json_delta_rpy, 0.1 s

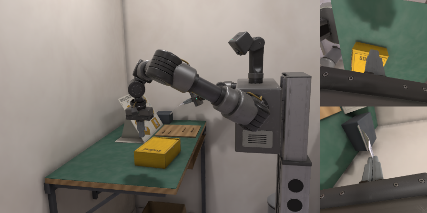R 506 -691 153, 88 -25 -40, 40 -3 91, 0. L 526 209 182, -2 -11 -99, 100 -10 -1, 0. Base. Camera 97 1395 553, 27 -94 -20, -96 -27 -4

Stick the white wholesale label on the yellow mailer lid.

{"right": {"position": {"x": 1.6, "y": 2.6, "z": 0.6}}}
